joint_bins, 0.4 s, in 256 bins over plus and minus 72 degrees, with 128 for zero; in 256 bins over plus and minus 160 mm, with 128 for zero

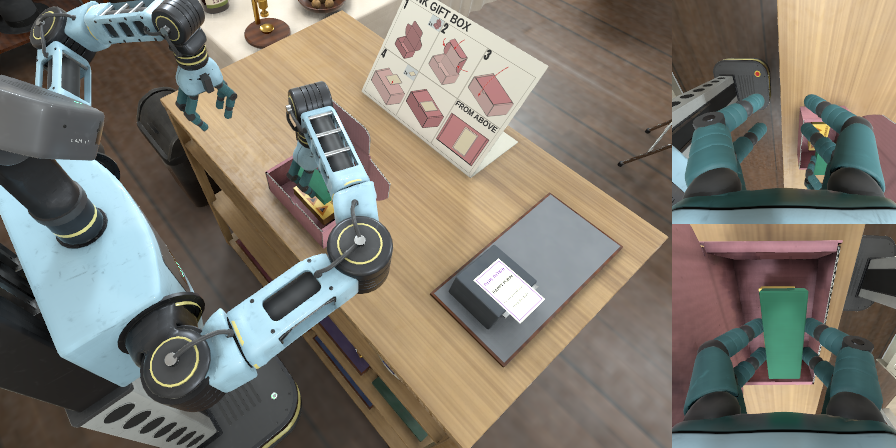R joints 94 9 -87 82 -86 94 71, 461 30 965, -1 -1 -100, -100 -3 1, 36, tips 19 -26 131, 19 26 131, -19 26 131, -19 -26 131. L joints 112 71 -84 127 -68 107 60, 349 251 1064, 0 0 -100, 100 0 0, 40, tips 19 28 131, 19 -28 131, -19 -28 131, -19 28 131. Torso joints 654. Base. Camera 147 -464 1715, 32 43 -85, 79 -61 -1

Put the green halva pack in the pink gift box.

120 126 122 126 122 120 127 48 128 128 128 128 128 128 128 128 128 128 128 128 128 128 128 128 128 128 128 92 128 128 128 128 128 128 128 128 128 128 128 128 128 128 128 128
